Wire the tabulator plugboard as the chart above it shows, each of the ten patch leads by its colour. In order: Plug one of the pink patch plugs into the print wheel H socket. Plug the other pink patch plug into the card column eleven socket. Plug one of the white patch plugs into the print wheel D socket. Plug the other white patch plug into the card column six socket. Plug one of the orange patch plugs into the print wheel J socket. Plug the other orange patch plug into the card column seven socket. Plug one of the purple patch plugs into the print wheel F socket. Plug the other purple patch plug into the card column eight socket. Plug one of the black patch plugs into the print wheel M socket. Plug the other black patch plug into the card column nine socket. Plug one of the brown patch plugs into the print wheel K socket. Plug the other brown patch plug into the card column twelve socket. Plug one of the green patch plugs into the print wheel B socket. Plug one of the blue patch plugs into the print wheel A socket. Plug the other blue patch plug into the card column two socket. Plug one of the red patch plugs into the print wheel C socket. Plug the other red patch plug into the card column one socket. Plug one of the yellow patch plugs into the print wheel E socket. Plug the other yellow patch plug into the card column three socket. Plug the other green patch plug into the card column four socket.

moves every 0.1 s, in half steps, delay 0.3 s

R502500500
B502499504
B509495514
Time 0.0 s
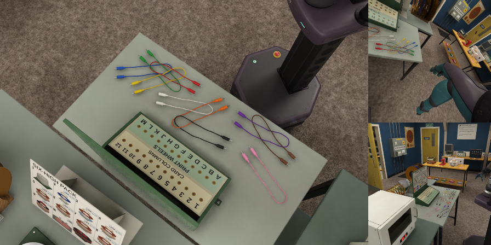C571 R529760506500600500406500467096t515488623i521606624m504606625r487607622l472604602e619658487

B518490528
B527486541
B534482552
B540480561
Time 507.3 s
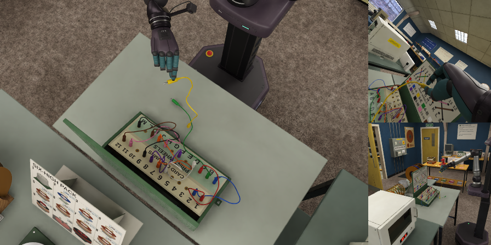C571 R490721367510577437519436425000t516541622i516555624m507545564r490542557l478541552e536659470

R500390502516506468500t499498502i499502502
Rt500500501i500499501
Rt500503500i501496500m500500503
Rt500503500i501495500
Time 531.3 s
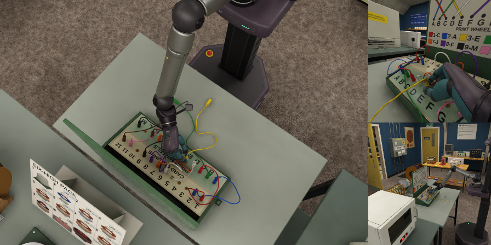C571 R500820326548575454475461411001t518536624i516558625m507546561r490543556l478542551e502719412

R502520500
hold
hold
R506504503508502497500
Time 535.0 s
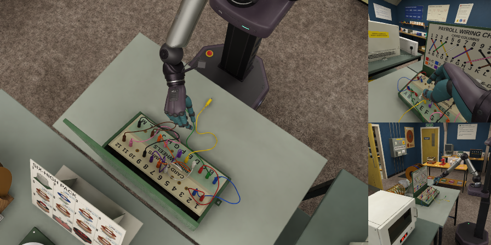C571 R505763347539583460468472410007t515531624i515562625m506544574r490540566l478540559e530666446

R497636554515510506500
R497644536
R499630522
R500608514
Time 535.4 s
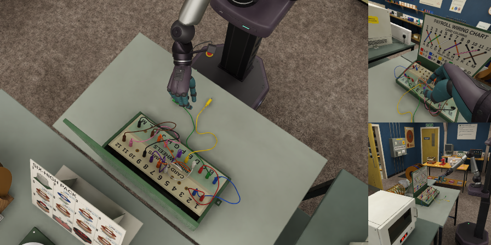C571 R505770363529591469459483411007t515531624i515562625m506544574r490540566l478540559e533664449

R499578508e474542440
R499550506e486530458
R499526504
hold
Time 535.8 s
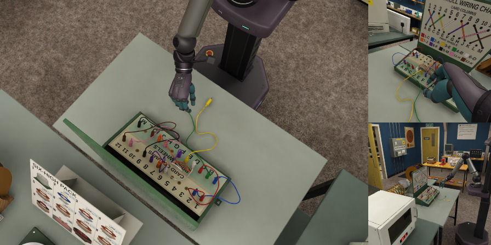C571 R505791366528592471458485411007t515531624i515562625m506544574r490540566l478540559e526672437

hold
hold
hold
B500504500
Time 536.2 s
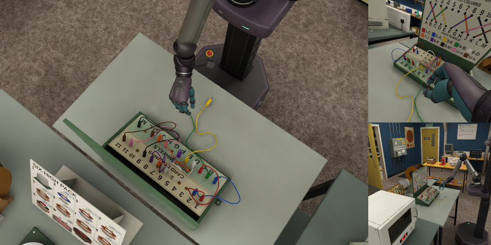C571 R505796366527592471458485411007t515531624i515562625m506544574r490540566l478540559e525674434

B500515500
B501530500
B501544500
B501552500
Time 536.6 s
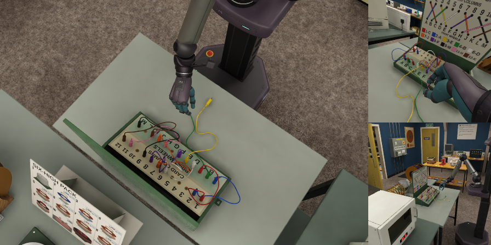C571 R506796365528592471458485411007t515531624i515562625m506544574r490540566l478540559e527674432

B502555500
B502552500
B501543500
B500530500
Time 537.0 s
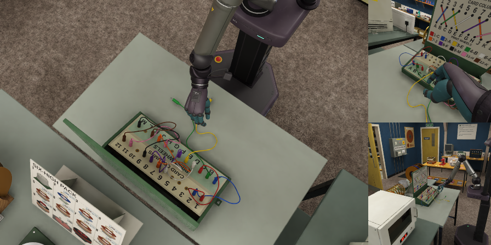C571 R524796352527592471458485411007t515531624i515562625m506544574r490540566l478540559e544674419

B500514500
hold
hold
hold
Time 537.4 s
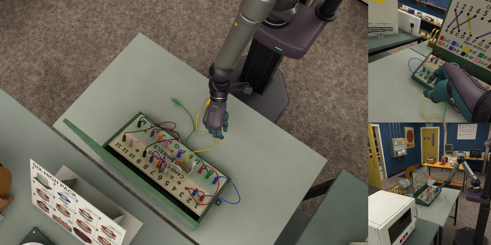C571 R535796343527592471458485411007t515531624i515562625m506544574r490540566l478540559e555674411

hold
hold
hold
hold
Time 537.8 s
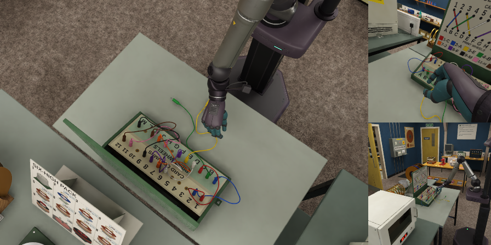C571 R534796344527592471458485411007t515531624i515562625m506544574r490540566l478540559e554674411

R499500508504504503500t501498500i500502500
R498504514509510505500
R497508522521522511500t500498500
R496512530532534514500
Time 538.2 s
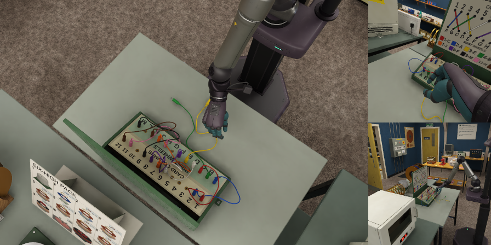C571 R534796344527592472457485411008t515530624i515563625m506544574r490540566l478540559e555674411

R493516537547548512500
R492522547557558510500
R491526555562566502500
R487530563561574496500
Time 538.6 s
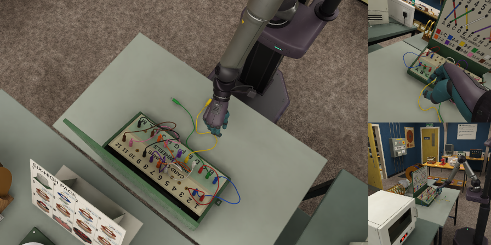C571 R533799348517597483443496418010t515529624i515564625m506544574r490540566l478540559e563672410

R483536568553580495500
R480542576547584496500e540538443
R479546578542586504500e544550431
R479548580541586514500e545564423
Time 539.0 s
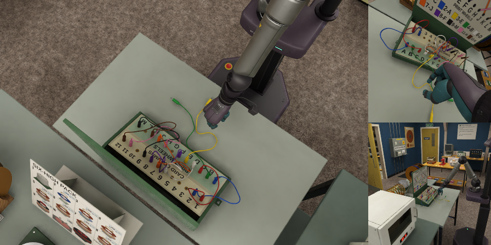C571 R531804358517598510416519449010t515529624i515564625m506544574r490540566l478540559e575673405

R480548574546580520500e544582413
R481550568554576521500
R480552562560570516500
R480554558565566511500
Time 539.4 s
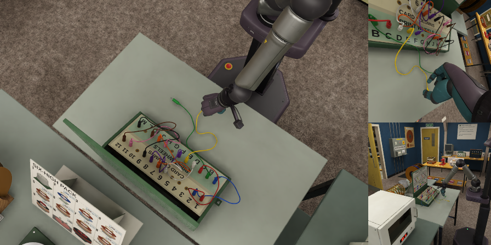C571 R528812371521595524402522498010t515529624i515564625m506544574r490540566l478540559e582682393

R481558554564560501500
R483562550561554494500
R486566545548542490500
R489568539534530490500
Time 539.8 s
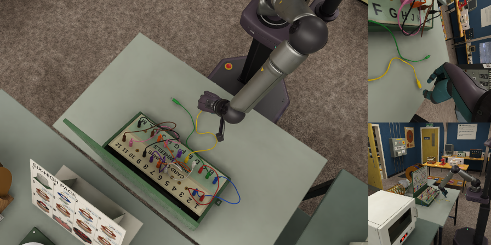C571 R525820381528584546409508541010t515529624i515564625m506544574r490540566l478540559e580701378

R492556529
R496542518508508497500
R499524510
hold
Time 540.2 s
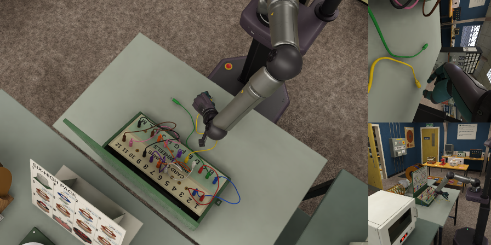C571 R523830388542571557419501559010t515529624i515564625m506544574r490540566l478540559e570720372

hold
hold
hold
hold
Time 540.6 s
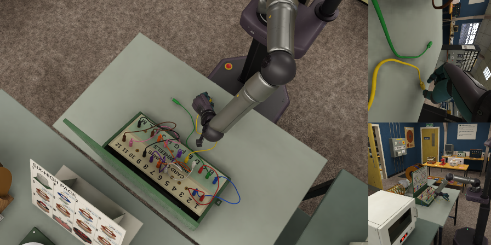C571 R523833389543570557420500560010t515529624i515564625m506544574r490540566l478540559e568723371

R500510502498498500500
R500520502498498502500
R500524502
R500520502
R500512502
R500506502498500500500
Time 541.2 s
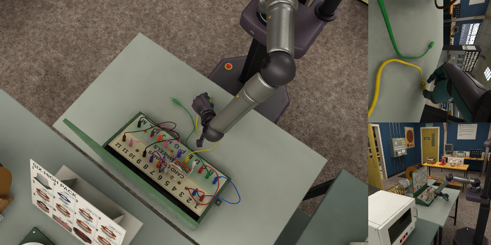C571 R523836389542570557420500559010t515529624i515564625m506544574r490540566l478540559e568725371

hold
Rt500506500i500495500
hold
Ri501495500
Rt501505500i501493500
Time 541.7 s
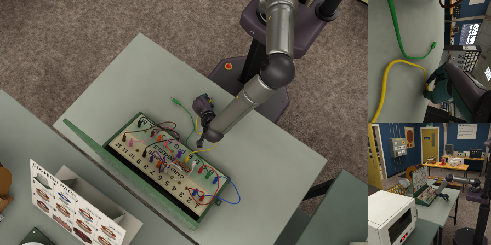C571 R523837389542571557420500559009t514529624i515564625m506544574r490540566l478540559e568726370

R502502502t500505500i501492500
Rt500505500i501491499
Rt500503499i501492498
Rt501509497i502487495m500500498r500500498l501500499
